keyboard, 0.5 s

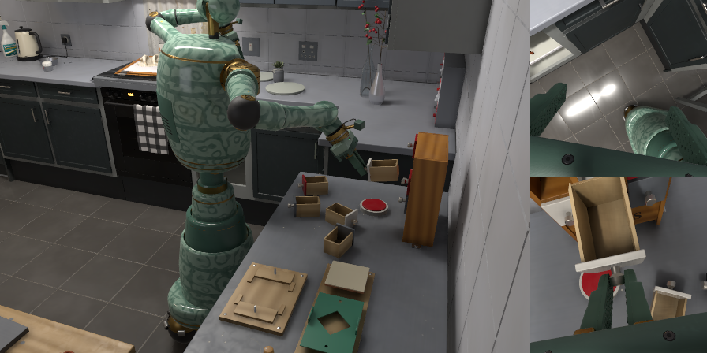R 293 636 1269, 59 78 -21, -34 0 -94, 14. L -146 480 2201, 30 94 15, 46 -1 -89, 110. Base. Camera 807, -1 46 89, 100 2 0

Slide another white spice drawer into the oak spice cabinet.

R> d39 f3 s15 q1 x14
